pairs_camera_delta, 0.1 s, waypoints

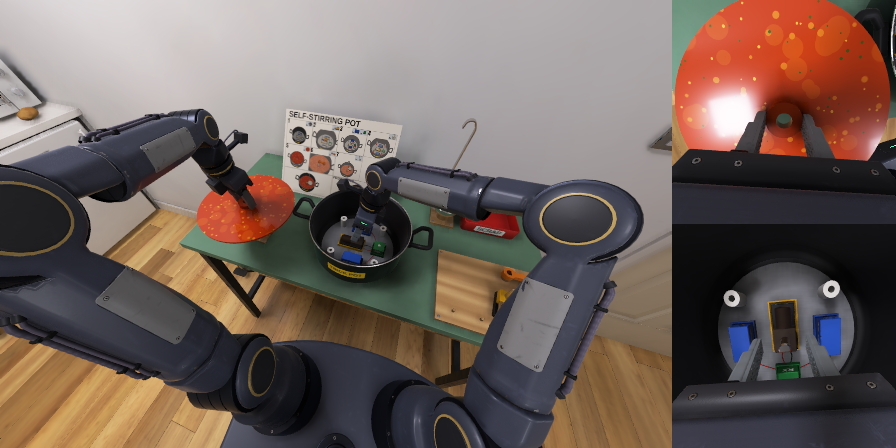R 66 19 681, -20 58 79, 32 -72 61, 52. L -253 -65 620, 10 52 85, 84 42 -35, 43. Base. Camera 610, 0 -64 -77

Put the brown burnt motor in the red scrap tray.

R: position x=+0 y=+3 z=+3 rotation rx=+0.1 ry=+0.1 rz=-0.1 grip=-1 | L: rotation rx=+0.1 ry=-0.3 rz=+0.3 grip=-12 | base forward=+1 left=-1 turn_left=+0.1
